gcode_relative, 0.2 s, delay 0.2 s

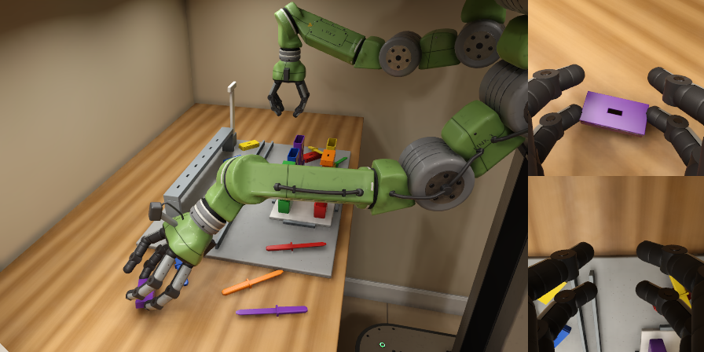R 508 -303 108, 0 0 -100, -100 0 0, 32, tips 18 -24 147, 18 24 146, -18 24 147, -18 -24 147. L 627 401 44, 63 43 -65, 56 -83 1, 48, tips 18 32 146, 18 -32 147, -18 -36 147, -18 34 147. Base. Camera 297 865 549, 21 -85 -49, -97 -24 0

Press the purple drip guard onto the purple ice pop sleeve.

T1 G91 G1 X0.0 Y0.0 Z0.0 A0.0 B0.0 C0.0 S32.6
T2 G91 G1 X0.2 Y0.6 Z-6.6 A0.0 B0.0 C0.0 S48.1
T2 M100 (middle) 0.0 1.0 0.0
